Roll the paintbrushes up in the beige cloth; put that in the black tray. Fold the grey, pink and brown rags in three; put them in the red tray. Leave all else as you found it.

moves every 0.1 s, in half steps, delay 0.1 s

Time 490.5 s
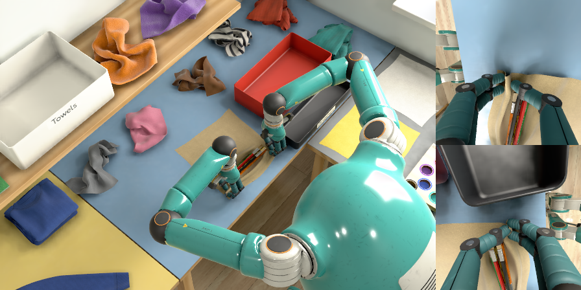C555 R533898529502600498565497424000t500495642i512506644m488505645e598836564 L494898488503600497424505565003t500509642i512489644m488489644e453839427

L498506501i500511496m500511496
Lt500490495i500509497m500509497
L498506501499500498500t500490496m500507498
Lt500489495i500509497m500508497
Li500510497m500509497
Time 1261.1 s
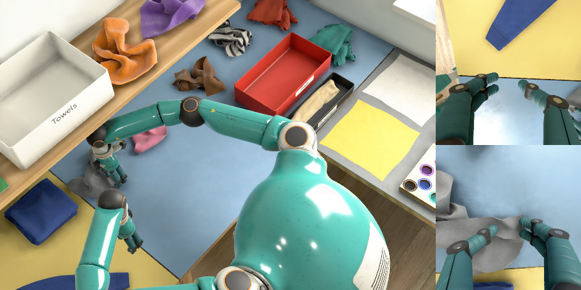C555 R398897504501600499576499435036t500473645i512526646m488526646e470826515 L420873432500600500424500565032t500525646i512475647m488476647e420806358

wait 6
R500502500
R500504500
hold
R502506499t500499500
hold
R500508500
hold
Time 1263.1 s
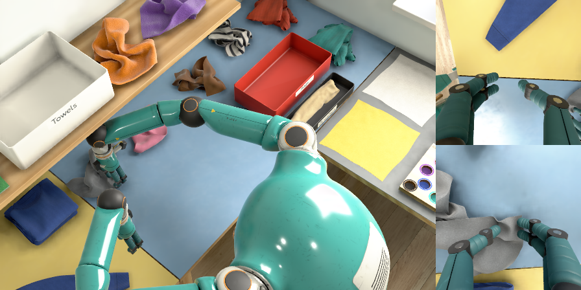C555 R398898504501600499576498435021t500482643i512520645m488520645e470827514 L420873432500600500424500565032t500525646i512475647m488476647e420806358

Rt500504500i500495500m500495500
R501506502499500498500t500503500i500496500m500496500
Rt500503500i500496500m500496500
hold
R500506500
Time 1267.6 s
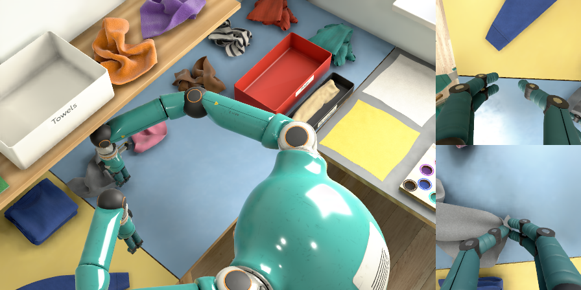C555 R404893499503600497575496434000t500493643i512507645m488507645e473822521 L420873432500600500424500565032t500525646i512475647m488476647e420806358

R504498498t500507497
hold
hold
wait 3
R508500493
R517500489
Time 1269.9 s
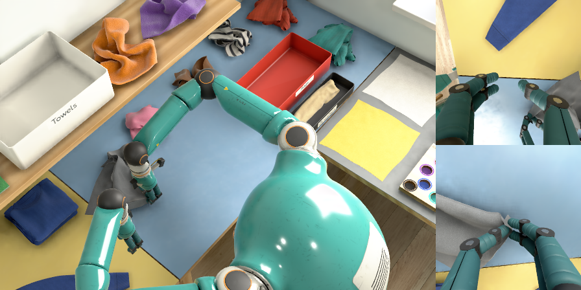C555 R433891481503600497572496430000t500493644i512507646m488507645e483816534 L420873432500600500424500565032t500525646i512475647m488476647e420806358

R543502490500516500500
R535500492500514500500e509490509
R525500496500510500500
R512500498
hold
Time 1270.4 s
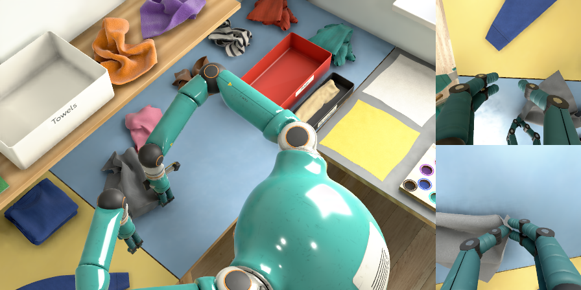C555 R442891479502600497563497423000t500493644i512507646m488507645e486814537 L420873432500600500424500565032t500525646i512475647m488476647e420806358

R500500500
hold
hold
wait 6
B498501494
B495502480
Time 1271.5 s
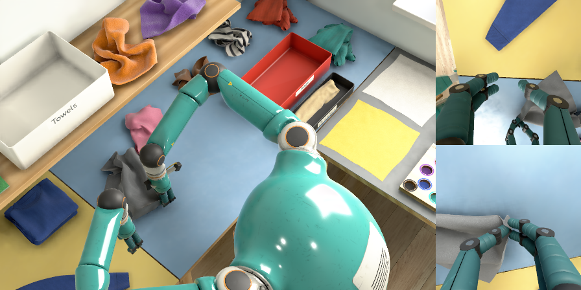C555 R442891479502600497563496422000t500493644i512507646m488507645e486814537 L420873433500600500425500566032t500525646i512475647m488476647e420806358

B490504462
B487506448
B484508439
B484508436
B484507439
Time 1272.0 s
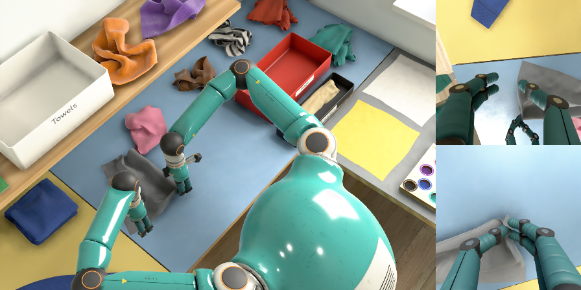C555 R461891491501600497547497412000t500493644i512507646m488507645e515814539 L430873450500600500439500579032t500525646i512475647m488476647e415806377

B487506449
B491504463
B495502480
hold
hold
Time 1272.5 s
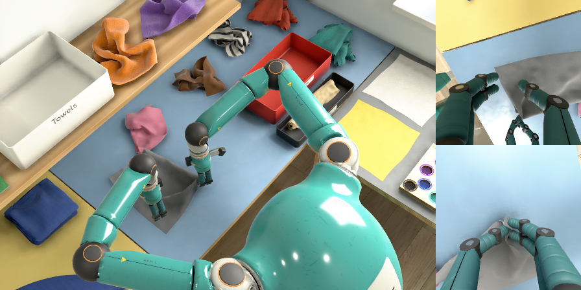C555 R473891497501600497536497407000t500493644i512507646m488507645e533814538 L438873459500600500448500586032t500525646i512475647m488476647e415806389

hold
hold
hold
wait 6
L503510501500494500500t500501500m500499500
L505524502500486500500i500499500
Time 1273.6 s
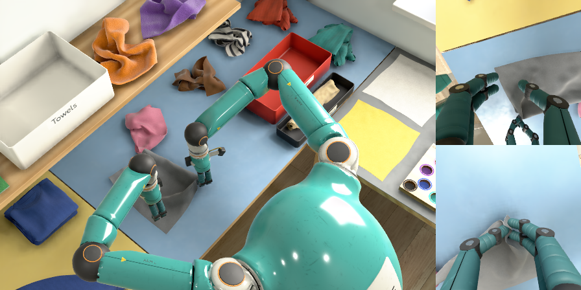C555 R473891497501600497536496407000t500493644i512507646m488507645e533814538 L438873459500600500448500585032t500525646i512475647m488476647e415806389

L508538502499478498500
L510546501499472498500m500499500
L512550500499468498500
L511552503500470500500
L508554502500476500500
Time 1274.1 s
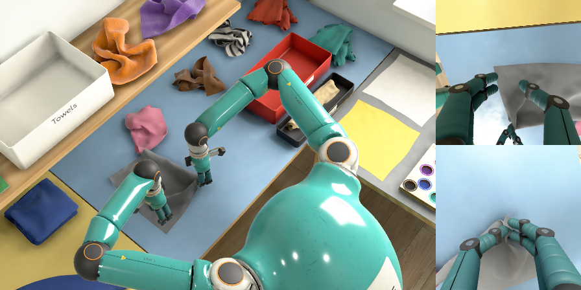C555 R473891497501600497536496407000t500493644i512507646m488507645e533814538 L440885459501600499429501571034t500526646i512475647m488475647e414812392

L505552502500484500500
L502542499500492500500
L502530499
L500516500
L500506500
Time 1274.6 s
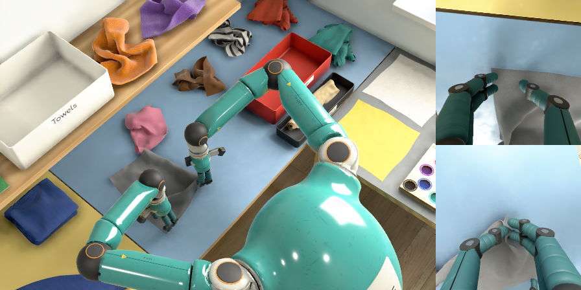C555 R473891497501600497536496407000t500493644i512507646m488507645e533814538 L441896459501600499422501563034t500526646i512475647m488475647e414818393

hold
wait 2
L500502500
L501506502
L501508502
L498508501e501496502
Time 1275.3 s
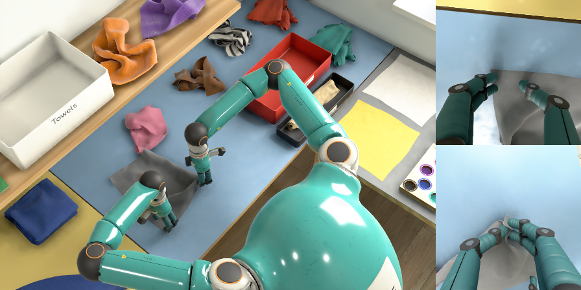C555 R473891497501600497536496407000t500493644i512507646m488507645e533814538 L442897460501600499422501563034t500526646i512475647m488475647e414818394

L498508501
L500500500
Lt500501500m500500499
hold
hold
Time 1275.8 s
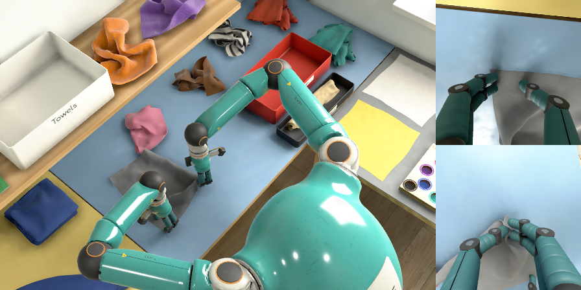C555 R473891497501600497536496407000t500493644i512507646m488507645e532814538 L441897460501600499422501563035t500527646i512475647m488474646e414818394

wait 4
L499502498i500499500
L499506498i500499499
L500508500
hold
Lm500500501
hold
Li500500501
hold
hold
Lt500498499m500501500
Lt500494498i500503499m500504499
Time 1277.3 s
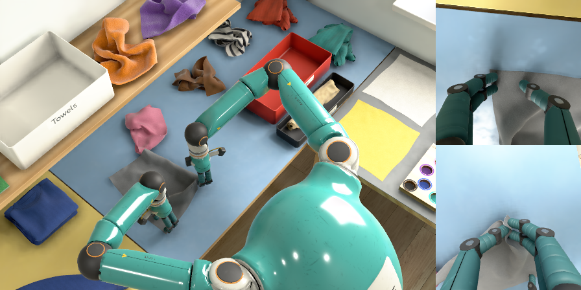C555 R473891496501600497536496407000t500493644i512507646m488507645e533814538 L441898460501600499422501563035t500527645i512474646m488474646e414818394

L500506500t500491498i500506499m500507499
Lt500490497i500508498m500508498
L498504501499500498500t500492498i500507499m500507499
Lt500494499i500506499m500506499
L500504500t500496499i500505499m500505499
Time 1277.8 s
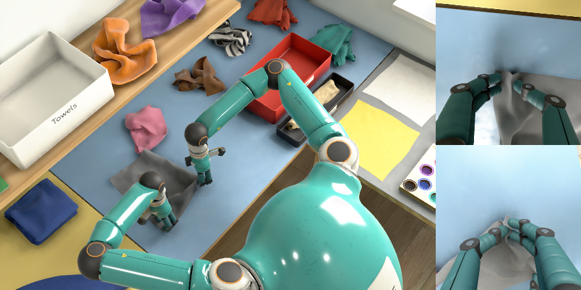C555 R473891497501600497536496407000t500493644i512507646m488507645e533814538 L441898460502600499422502563015t500515642i512482645m488483645e414818394

L500506500t500497500i500504500m500504500
Lt500497500i500504500m500504500
Li500502500
Lt500498500i500503500m500503500
L497506499t500500501i500501501
Lt500499500i500502500
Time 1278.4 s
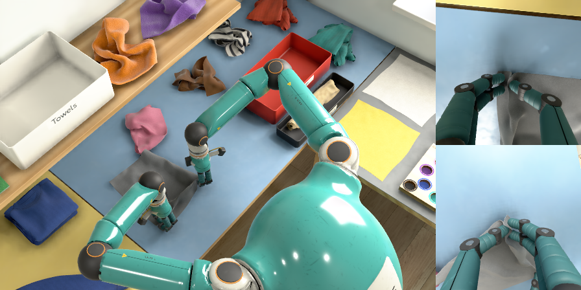C555 R473891497501600497536497407000t500493644i512507646m488507645e533814538 L441898460502600499422502563005t500510642i512487644m488488644e414818394

Lt500499501i500501501
Lt500497500i500503500m500503500
L500506500497500499500
Lt500496499i500504500m500504500
hold
Lt500496499m500504499
Li500504499m500505499
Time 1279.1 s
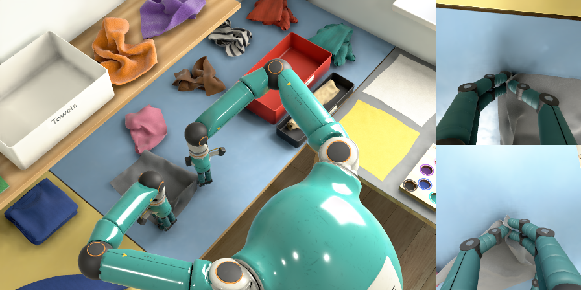C555 R473891496501600497536497407000t500493644i512507646m488507645e533814538 L441898460502600498422503563001t500508643i512490645m488490645e414818394

Lt500495499
L497506499
Lt500495498i500504499
L500506500499500498500t500495498m500506499
hold
hold
Li500505499m500506498
Lt500494498
hold
hold
Li500505498m500506498
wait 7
R500498500500494500500 L499502498
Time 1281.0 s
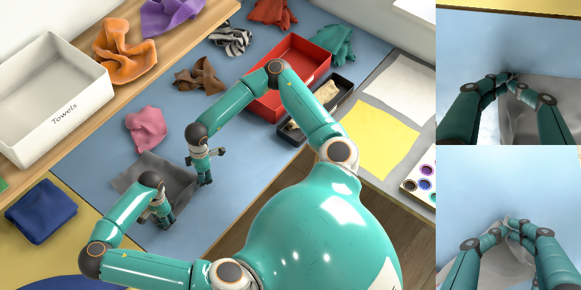C555 R473891496501600497536497407000t500493644i512507646m488507645e533814538 L441898460503600498423504563000t500507643i512491645m488491645e414818394

R498498501500486500500 L499496498
R498496501500476500500 L500488500m500506498
R497494499500470500500 L500480500500502500500t500494498i500504499
R497492499500468500500 L500478500
R498492501500468500500 L500478500500502500500
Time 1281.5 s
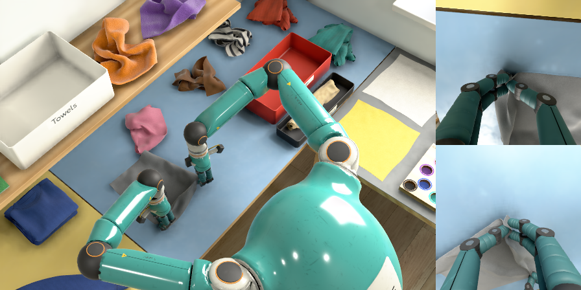C555 R473890497502600497553497415000t500493644i512507646m488507645e532814538 L441895460503600498423504564000t500506643i512493645m488493645e414816394

R498494501500468500500 L500478500t500494497i500505498m500505498
R498494501500470500500 L500478500500502500500
R499496498500476500500 L501482502m500506498
R499496498500482500500 L500486500
R500498500500490500500 L500494500
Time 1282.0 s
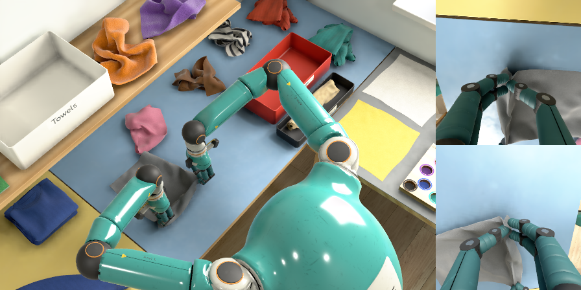C555 R472888496503600497573496432000t500493644i512507646m488507645e532814537 L441890460503600498424504565000t500506644i512493645m488493645e414814393

hold
hold
hold
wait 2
R496486502 L496486502
R492472507 L494470506500502500500
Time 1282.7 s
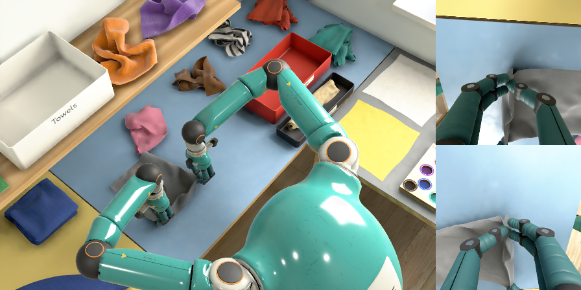C555 R472888497503600498575496434000t500493644i512507646m488507645e532813537 L441889460503600497424504565000t500506644i512493645m488494645e414814393

R490454510 L490452510
R488444511500498500500 L486442512
R485436510 L483436514
R484436513 L483434514
R484438513 L485436515
